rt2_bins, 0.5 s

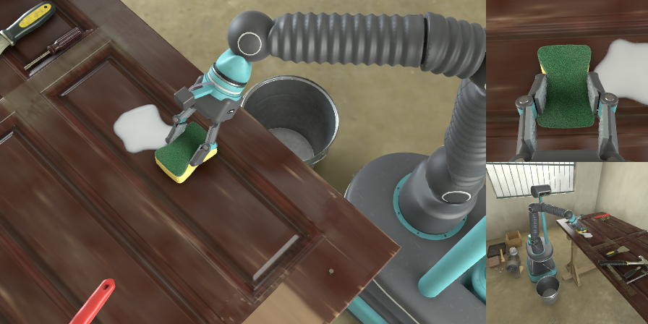R 408 437 845, 0 65 -76, 100 0 0, 48. Camera 0 769 1892, 28 -33 -90, -71 -70 4

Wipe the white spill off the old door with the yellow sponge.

0 187 128 128 128 128 128 133
